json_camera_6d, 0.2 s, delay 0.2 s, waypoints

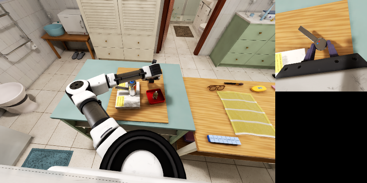R 84 -93 760, -3 7 100, 100 -4 3, 39. Camera 623, 0 -61 -79
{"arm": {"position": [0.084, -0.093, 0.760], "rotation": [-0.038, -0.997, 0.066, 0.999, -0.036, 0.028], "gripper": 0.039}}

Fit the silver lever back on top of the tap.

{"arm": {"position": [0.070, -0.111, 0.716], "rotation": [-0.165, -0.985, 0.057, 0.980, -0.157, 0.121], "gripper": 0.000}}
